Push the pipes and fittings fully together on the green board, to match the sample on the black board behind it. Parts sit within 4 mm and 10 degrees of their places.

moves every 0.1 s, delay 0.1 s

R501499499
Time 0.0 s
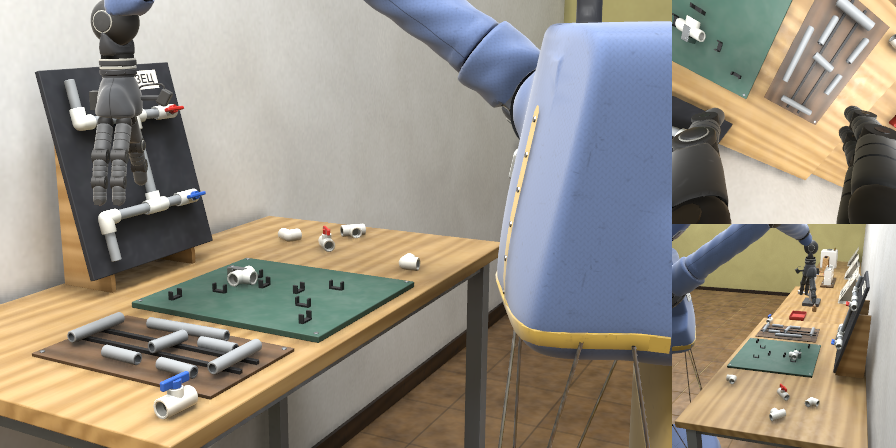C512 R414565627500600500493500400153t500408677i515590678m485590678e493454703

B497504494
B488513481
B478525465
B472533453
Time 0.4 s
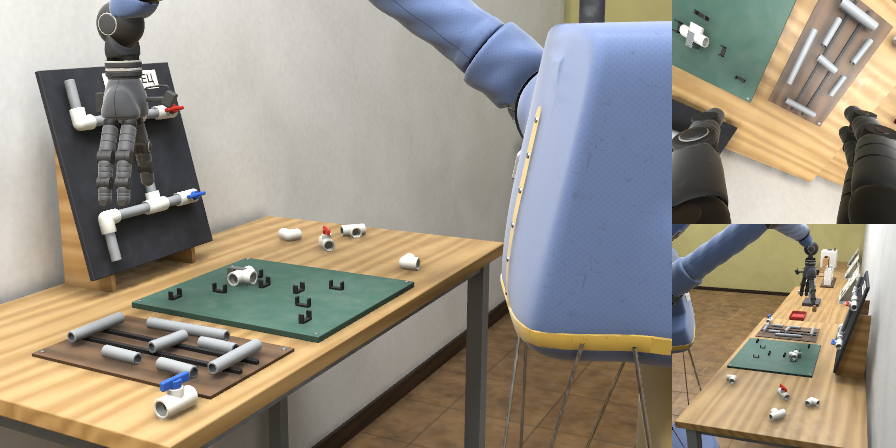C512 R419566634501600499487499401153t500408677i515590678m485590678e504454703

B471536449
B473533454
B479524465
B489512482
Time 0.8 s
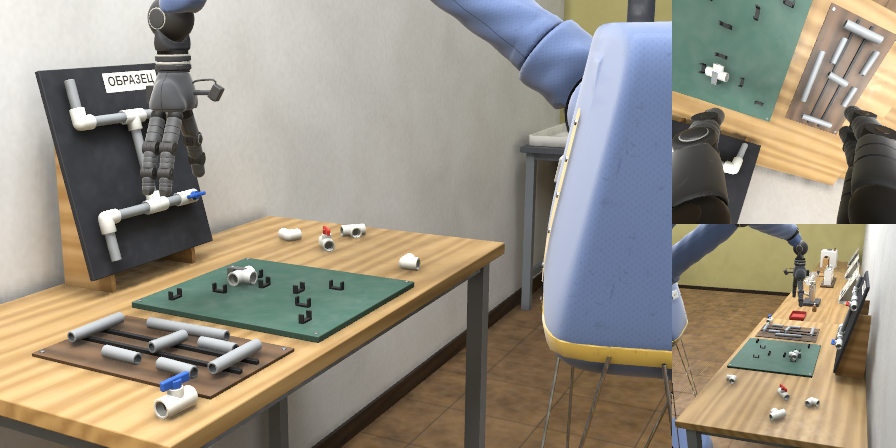C512 R436565643500600500474500403153t500408677i515590678m485590678e527454703

hold
hold
hold
hold
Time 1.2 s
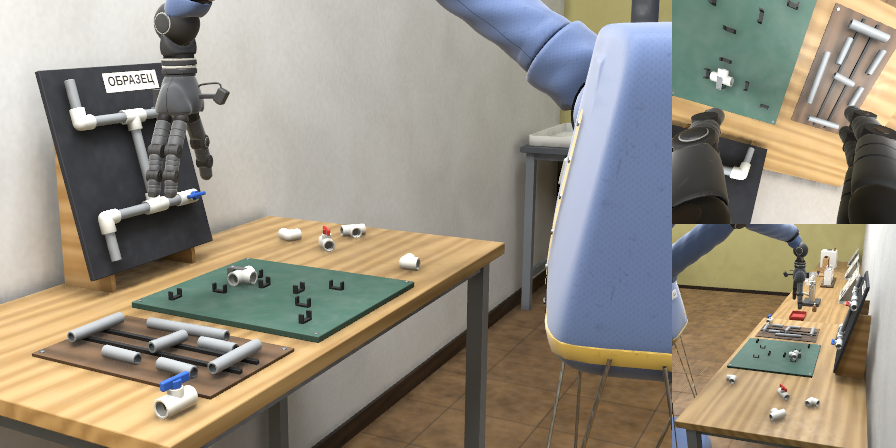C512 R436566645500600499473499404153t500408677i515590678m485590678e529454703

hold
hold
hold
hold
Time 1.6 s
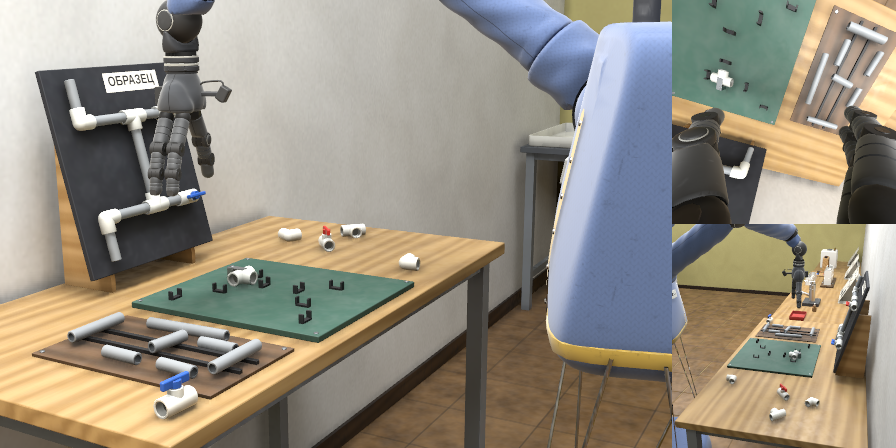C512 R437565644500600500474499404153t500408677i515590678m485590678e529454703

hold
Re497500501
hold
R501499498e495498502
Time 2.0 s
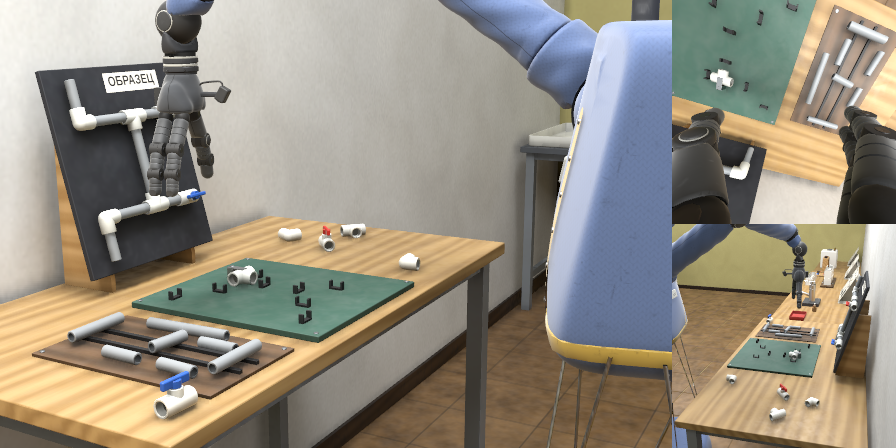C512 R437565645500600499474499404153t500408677i515590678m485590678e529453703

Re493497502
Re493494503
Re493495503
Re493494504
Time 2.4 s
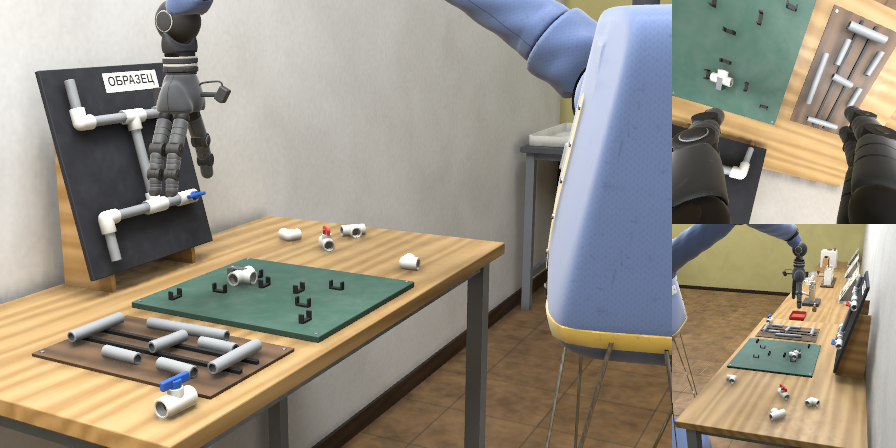C512 R436565644500600499473499404153t500408677i515590678m485590678e527450704

Re492494504
Re492493503
Re492493503
Re492493503
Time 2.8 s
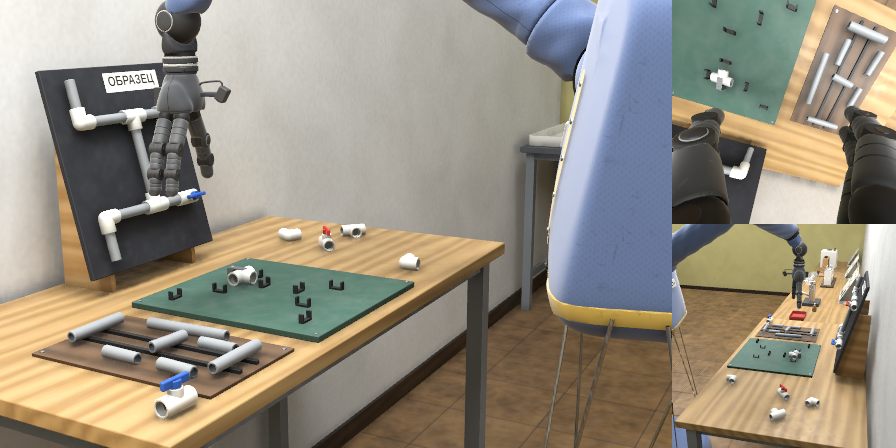C512 R436565644500600500474500404153t500408677i515590678m485590678e524446705

Re492493503
Re492493503
Re492493503
Re493494502
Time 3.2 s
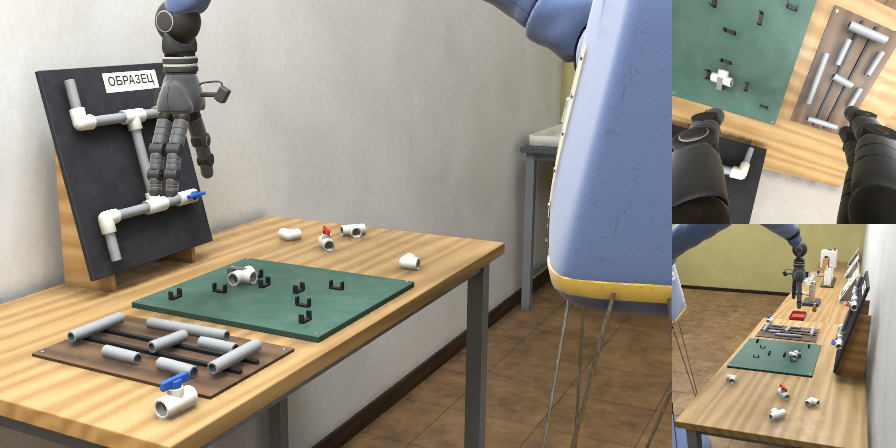C512 R436565644500600499473500404153t500408677i515590678m485590678e521442706

Re494495502
Re494496502
R501498499e495497501
R501497499e496498501
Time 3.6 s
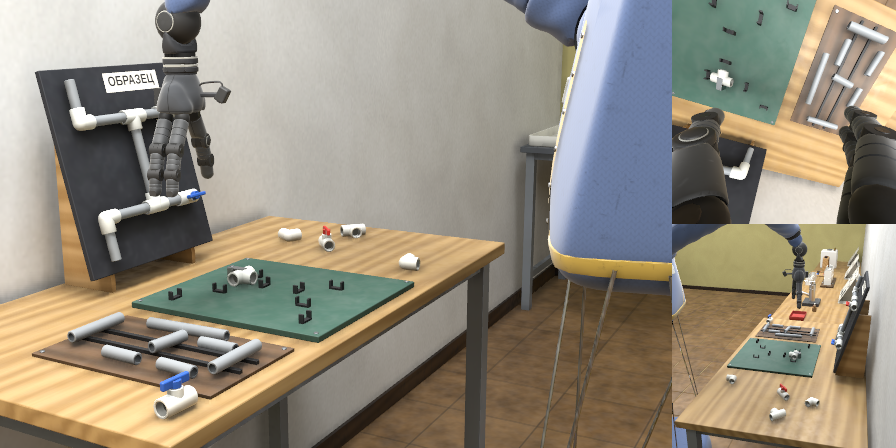C512 R436565645500600500473500404153t500408677i515590678m485590678e519439707

Re497500501
hold
hold
hold
hold
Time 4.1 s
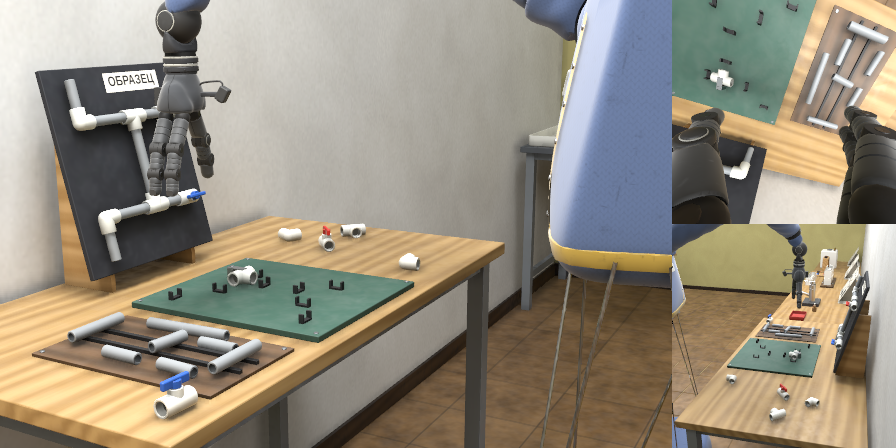C512 R437565645500600499473499404153t500408677i515590678m485590678e519438707

R503502492500498500500t500508500i500492500m500492500
R505506485500496500500t500512500i500488500m500488500
R508510477500493500500t500511500i500489500m500489500
R510513471500489500500t500509499i500490499m500490499
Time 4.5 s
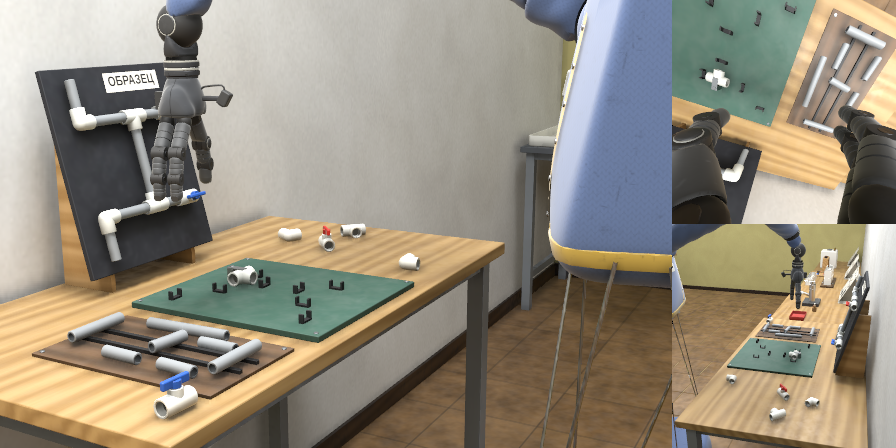C512 R438568639500600499480499402137t500419677i515579679m485579679e517439705

R513519463501484500500t500507500i500489500m500489500e486506479
R515523457500479500500t500506500i500489500m500489500e484506472
R515524454500475500500t500506500i500489500m500489500
R515523455500474501500t500507500i500489500m500489500
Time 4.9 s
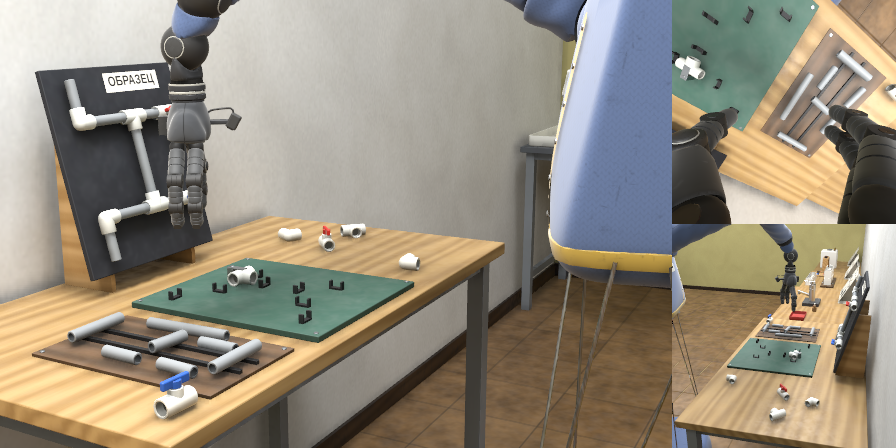C512 R443578621500600500510500401116t500428677i515566678m485566678e510441693

R516523456500473500500t500507500i500489500m500489500
R515523457499472500500t500508500i500489500m500489500e485508467
R514524457499472500500t500509500i500488500m500488500e486508465
R515525457500473500500t500509500i500488500m500488500e486511464
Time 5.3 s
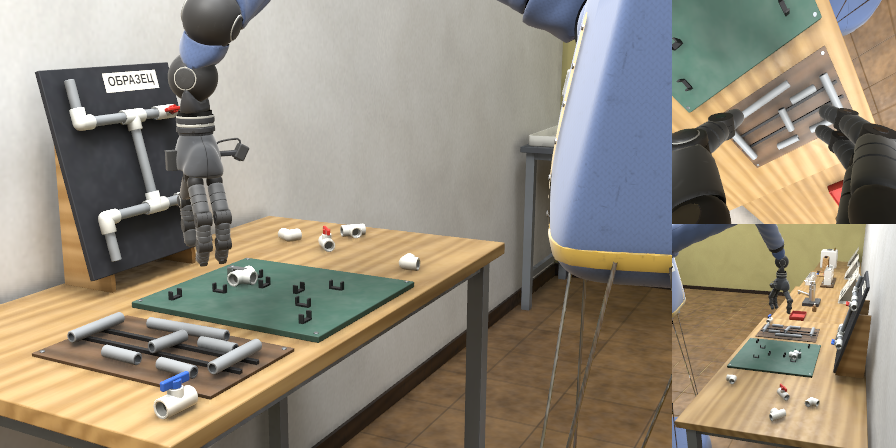C512 R449589602500600500551500414093t500437677i515552678m485552678e504444678

R516527456500474500500t500509500i500488500m500488500e486513462
R515526457499476501500t500509500i500488500m500488500e488513462
R514525459499479501500t500509500i500488500m500488500
R513524464500482500500t500511500i500488500m500488500
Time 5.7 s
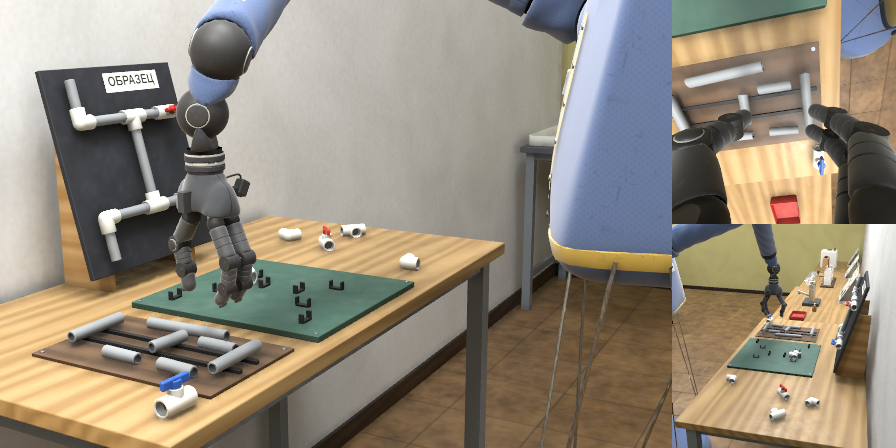C512 R455601583500600500578500438067t500448677i515538678m485538678e498449661

R510522472500487500500t500511500i500488500m500488500
R507519478499492500500t500512500i500494500m500494500e490523487
R505514485499496500500t500512500i500495500m500495500e491524498
R504510492t500513500e493521502
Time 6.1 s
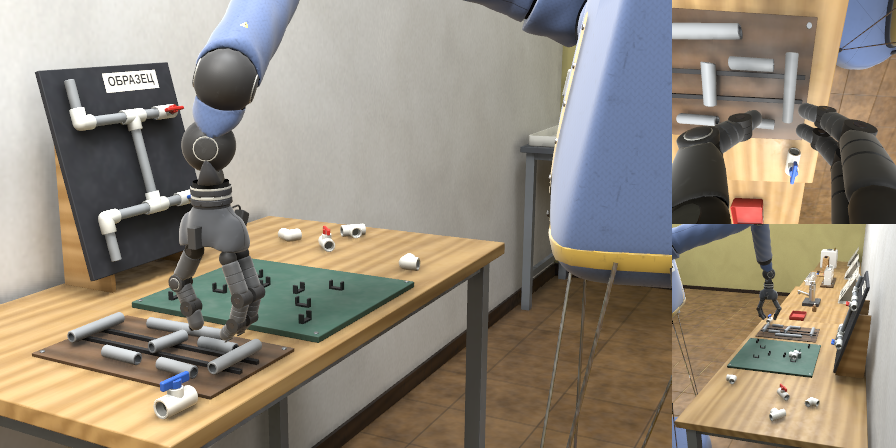C512 R458610573501600500587500450043t500462677i515528678m485528678e494457653

R502505496500500501500t500503499i500496499m500496499e496513503
R501502499t500510496i500491497m500491497
R501500499t500504499i500498499m500498499
R501499499t500511498i500495499m500495499
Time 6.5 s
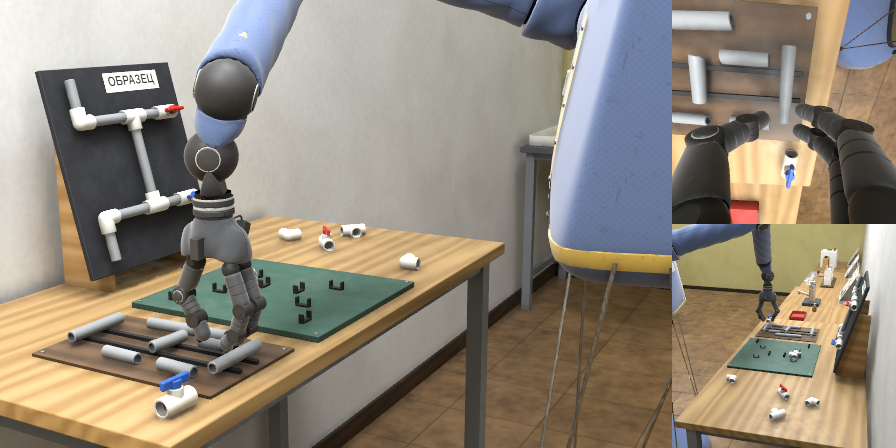C512 R458612573500600500587500450026t500473675i515521677m485521677e493460654

Rt500513497i500492498m500492498
Rt500498501i500505501m500505501
Rt500493503
hold
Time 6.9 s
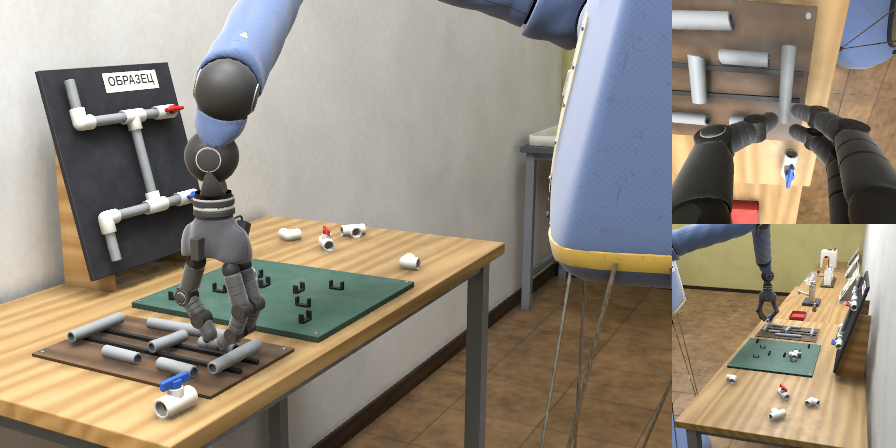C512 R458612573500600500587500450025t500476675i515523677m485523677e493460654

hold
Rt500499500
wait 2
R501498499
R502498499
hold
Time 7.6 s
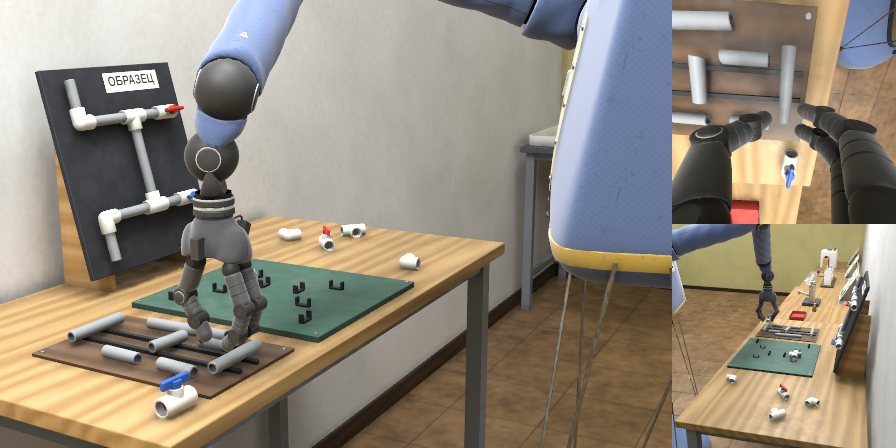C512 R458612573500600500587500450031t500472677i515526678m485526678e493460654

hold
hold
R501504499
R502510499
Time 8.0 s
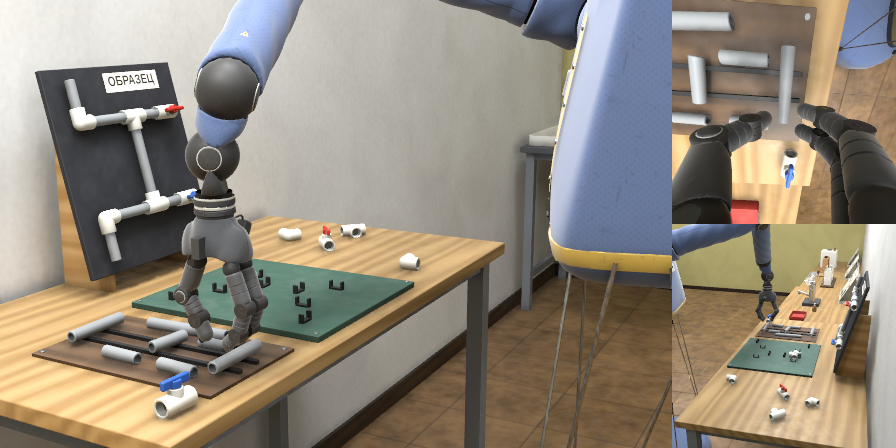C512 R459613573500600500587500450031t500472677i515526678m485526678e493461654

R502514499
R501516499
R501514500
R501510500
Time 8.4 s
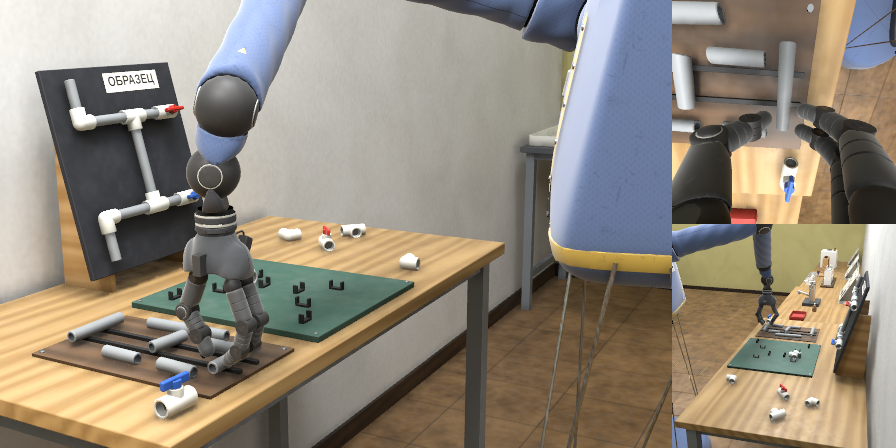C512 R459620573500600500587500450031t500472677i515526678m485526678e491466653

R501506499
R501503499t500504500i500497500m500497500
R501501499t500512500i500489500m500489500
Rt500512500
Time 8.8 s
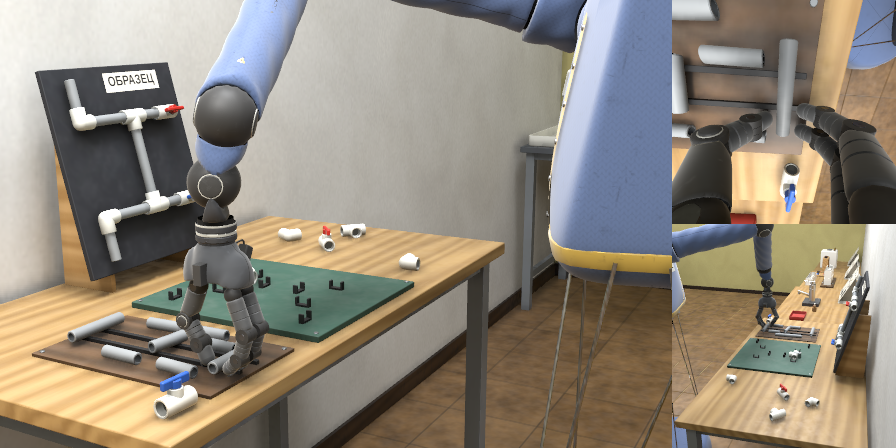C512 R459622573500600500587500450024t500477677i515523678m485523678e491468653

Rt500505500i500490500m500491500
Rt500503499i500499500m500499500
Rt500509496i500496498m500495498
Rt500515493i500492496m500491496
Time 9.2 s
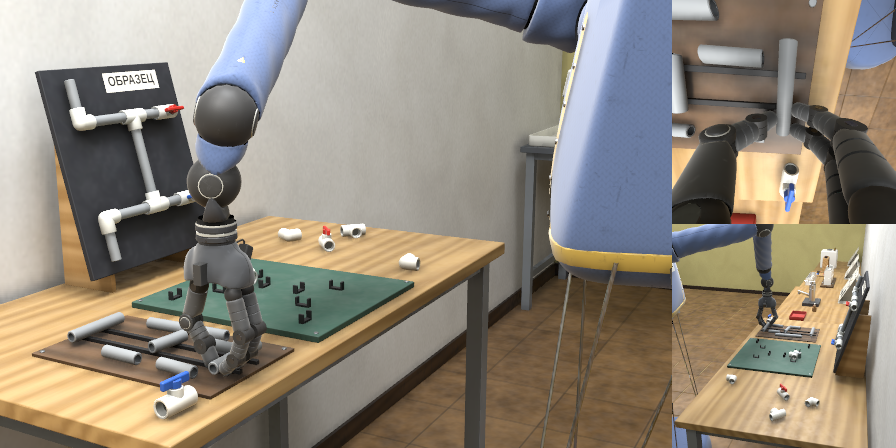C512 R459622572500600500587500450016t500481677i515519678m485519679e491468653

Rt500516493i500490496m500489495
Ri500488496m500488495
hold
hold
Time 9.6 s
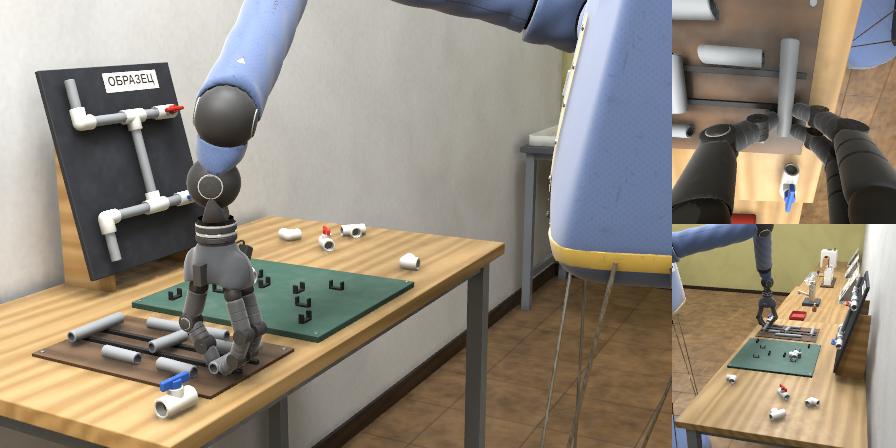C512 R459622573500600500587500450014t500482676i515519677m485519678e491468653

R501492499
R500483501e503489503
R498478510e505483511
R495478522e506483521
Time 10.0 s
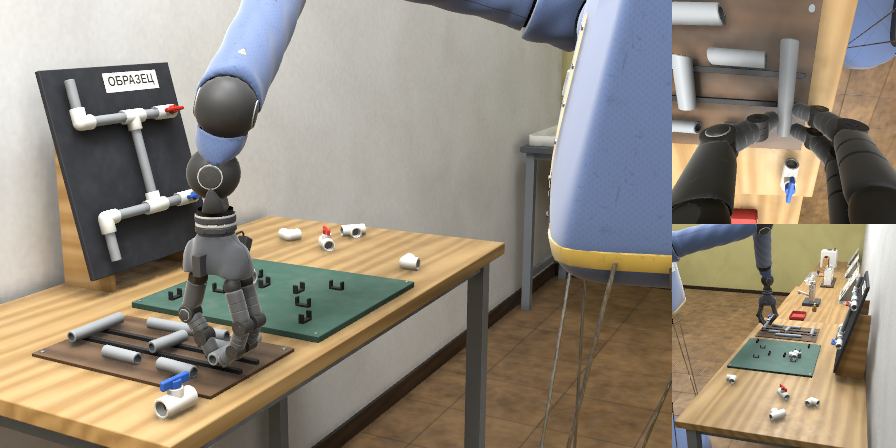C512 R458616574500600500587500450014t500482676i515519677m485519678e492463655

R491480538e508484533
R488484551e509487541
R485488557e510489543
R485492557e510493540
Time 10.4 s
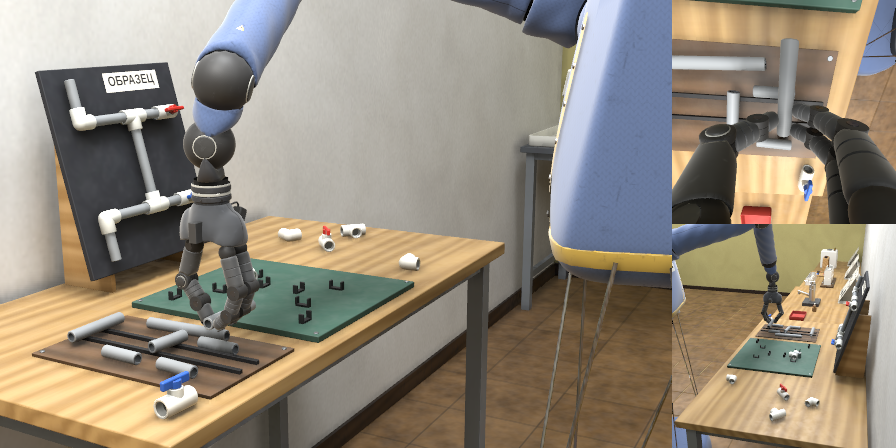C512 R453609595499600500587500450014t500482676i515519677m485519678e497456672

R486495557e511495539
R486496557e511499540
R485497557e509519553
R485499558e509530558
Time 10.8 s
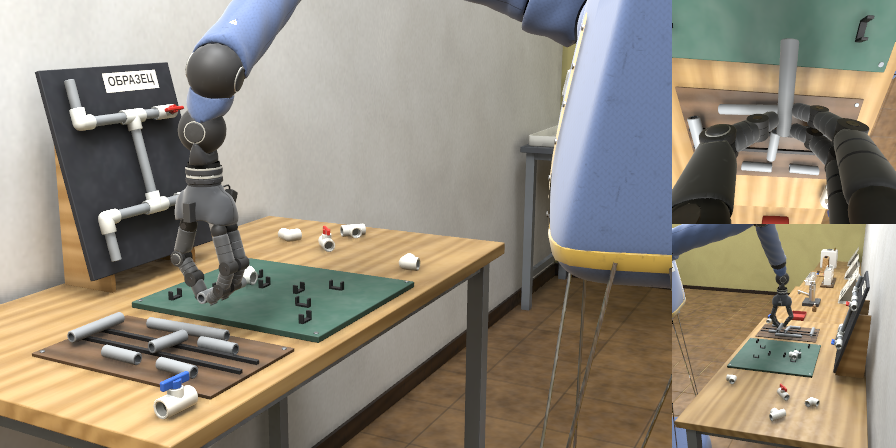C512 R447608621500600500587500450014t500482676i515519677m485519678e503457692

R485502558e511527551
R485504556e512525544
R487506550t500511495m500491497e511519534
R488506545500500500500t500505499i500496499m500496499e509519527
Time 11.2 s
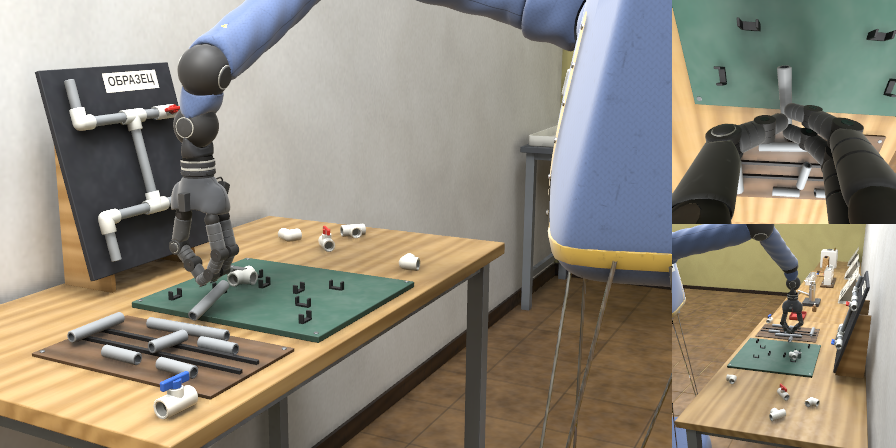C512 R441610647500600500587500450000t500495671i515509674m485508674e509466712

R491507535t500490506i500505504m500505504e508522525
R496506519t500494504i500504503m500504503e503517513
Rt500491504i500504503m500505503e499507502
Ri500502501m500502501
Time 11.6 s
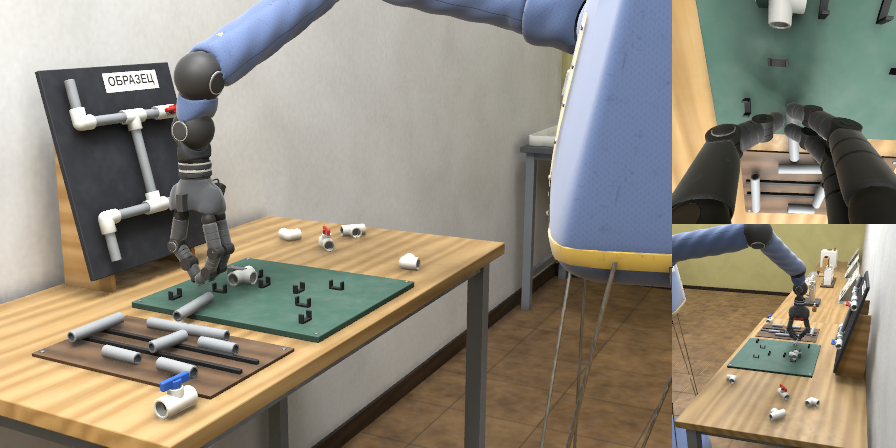C512 R439613657500600499587499450002t500488675i515512677m485512677e511472719

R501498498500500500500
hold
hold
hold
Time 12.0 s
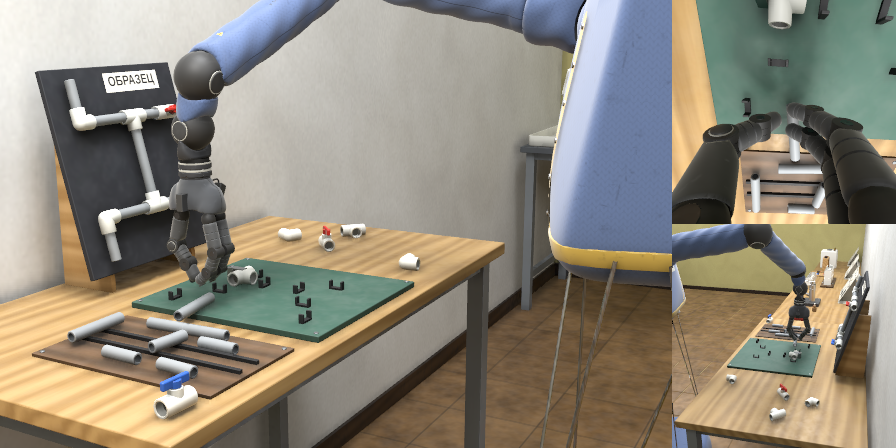C512 R439612657500600499587499450006t500485676i515513678m485513678e511472720

hold
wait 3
R501498498t500499500i500502500m500502500
R500495493500499500500t500490500i500510500m500510500
R498492485501497500500t500487500i500512500m500513500
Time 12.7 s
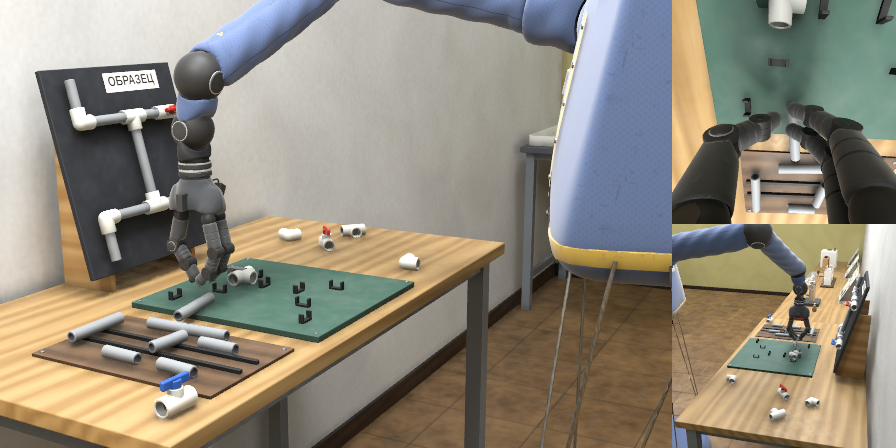C512 R439612657500600499587499450007t500484676i515514678m485514678e511472719

R496493474501494500500i500510500
R494496465501491500500t500495500
R494499465501492500500
R495501469500493501500e487502475
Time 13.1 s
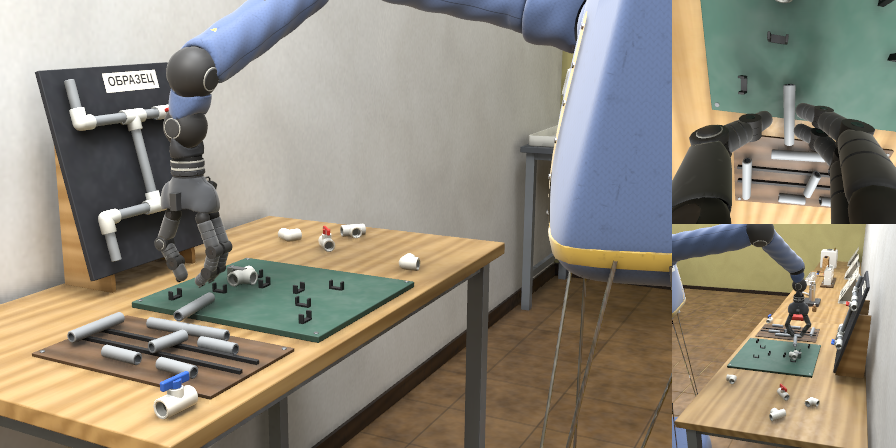C512 R436610645500600500591500459031t500473676i515525678m485526678e505471709

R497504477500496501500
R499504486500498500500
R500504493
R500501497
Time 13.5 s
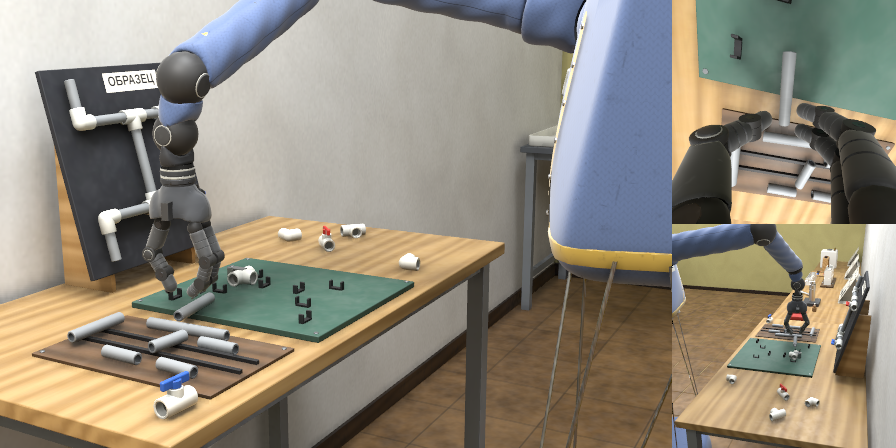C512 R434612637500600500593500464031t500472676i515526678m485526678e502472703

R501500498
hold
hold
hold
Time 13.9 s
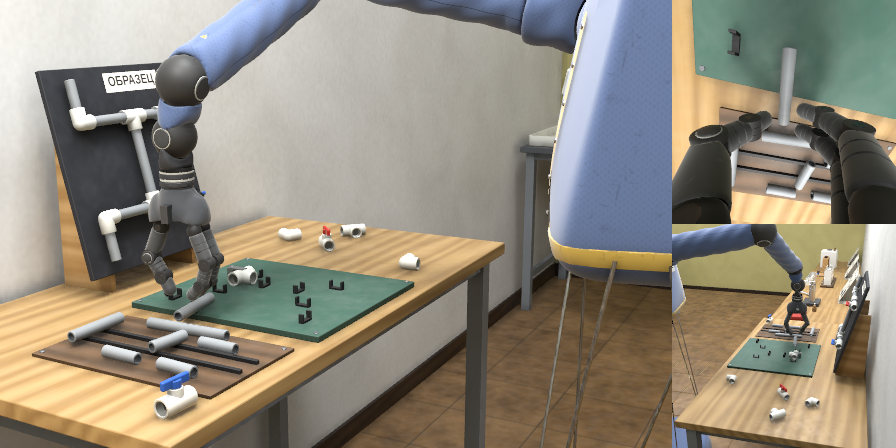C512 R434613636500600500593500464031t500472676i515526678m485526678e502472703

hold
R501504498
R501509497500501500500
R501514497
R501515498
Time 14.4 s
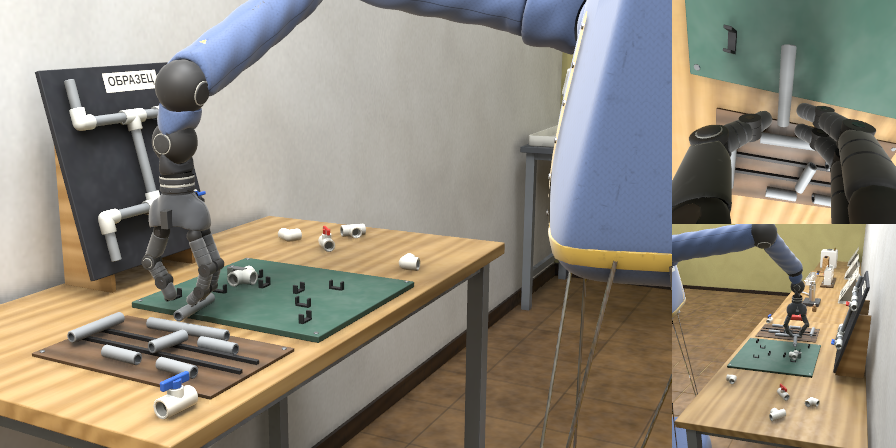C512 R434617636500600500593500464031t500472676i515526678m485526678e501475703

R501514498
R501510499
R501506499
R501503499t500504500i500496500m500496500
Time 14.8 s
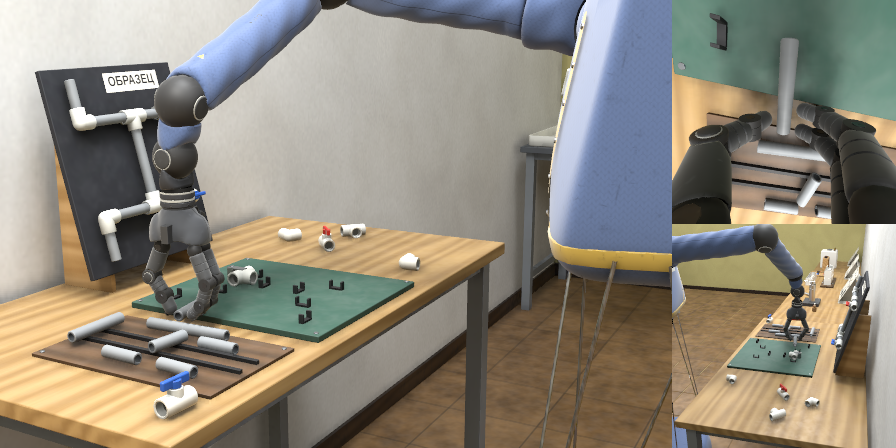C512 R434622636500600500593500464031t500472676i515526678m485526678e500479702

Rt500511500i500488500m500489500
Rt500511500m500489500
Rt500502500i500498500m500499500
Rt500505497i500497498m500497498
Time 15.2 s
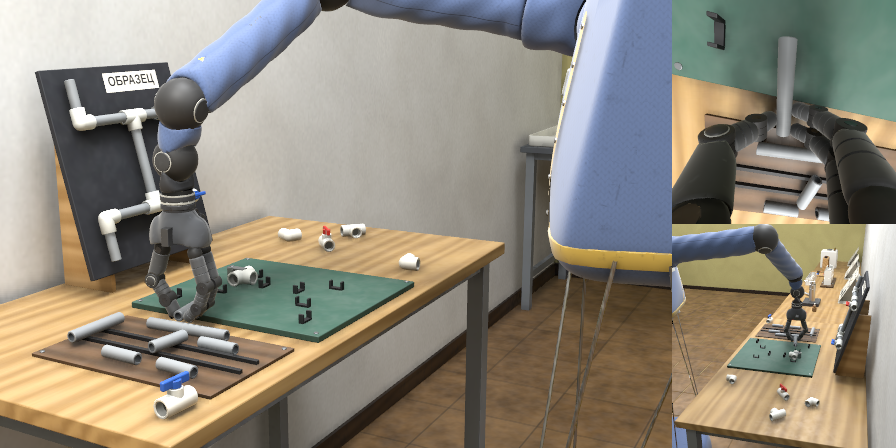C512 R434623636500600500593500464017t500480677i515518679m485519679e500479702

Rt500511495i500492496m500492497
Rt500514494i500489496m500489496
hold
Rt500513495i500489496m500489496
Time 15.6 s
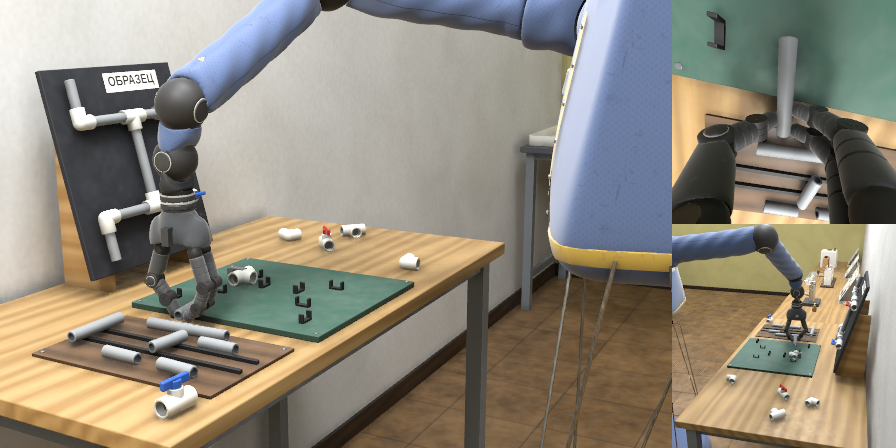C512 R434623636500600500593500464014t500481675i515518678m485518677e500479702

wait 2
R501491499
R501484501
R502481512500501501500
R504484525500502500500e511489518
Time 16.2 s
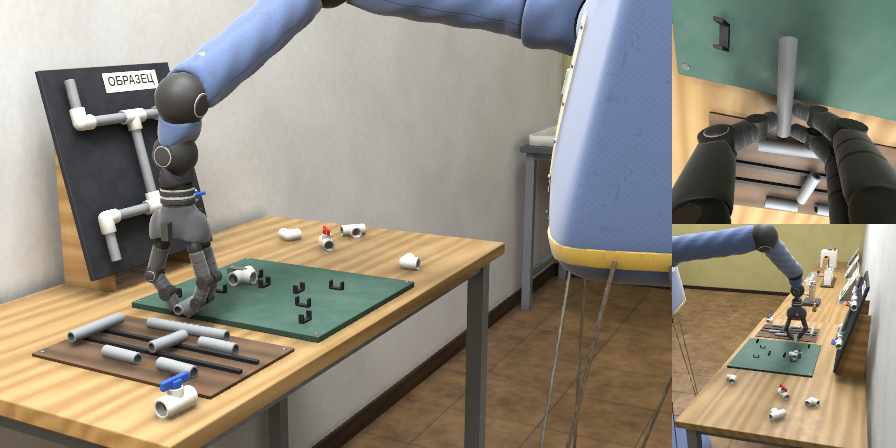C512 R435619637500600500593500464014t500481676i515518678m485518677e502476705

R505487537500506500500
R505492542500510500500
R504496538500509500500
R503499530500506500500
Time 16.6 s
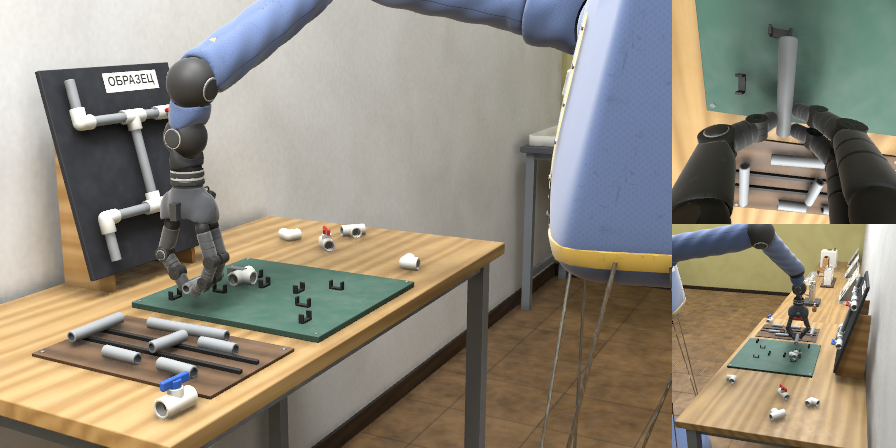C512 R437614653499600500589500454014t500481676i515518678m485518677e510473717

R503502519501504500500
R502504510e501503503
R501503504
R501501500
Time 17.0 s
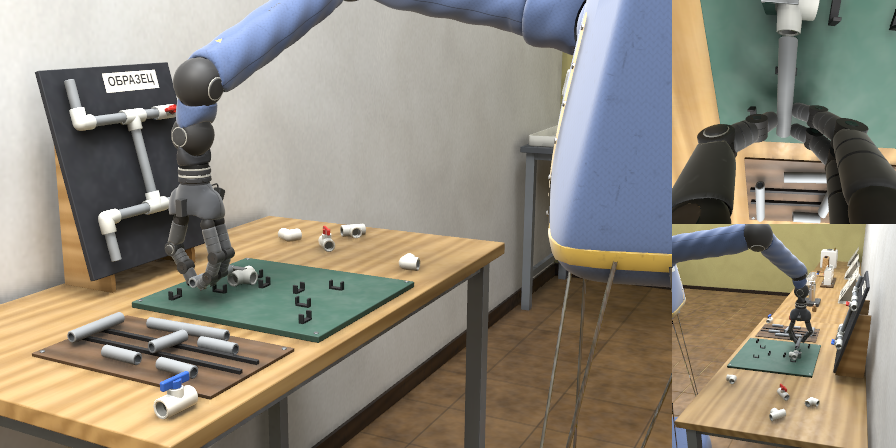C512 R438616661500600500586500450014t500481676i515518678m485518677e512474721

R501500500
hold
hold
hold
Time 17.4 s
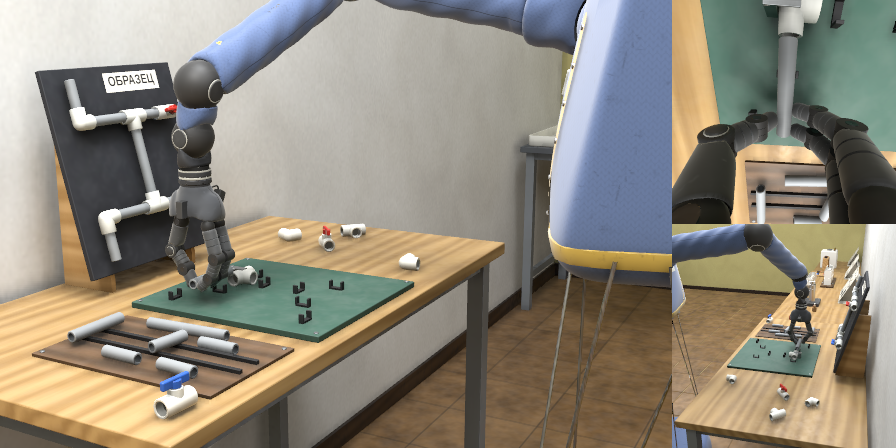C512 R438616662500600500586501450014t500481676i515518678m485518677e512474721

hold
hold
hold
R501498498
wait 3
R501500499
R502502500499501500500
